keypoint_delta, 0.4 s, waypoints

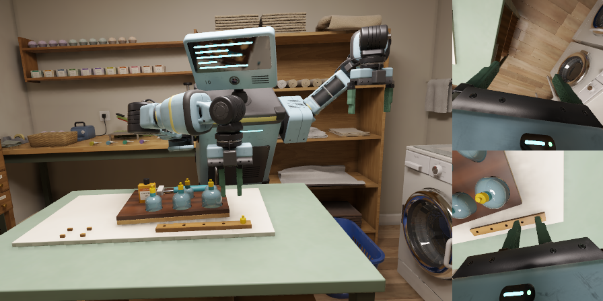R 4 245 721, 0 100 1, 100 0 0, 30. L 439 62 907, 0 100 0, 98 0 17, 110. Base. Camera 344, -1 19 98, 100 4 0

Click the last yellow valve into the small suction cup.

R527538471499499498499499498 L500500500 B500500500
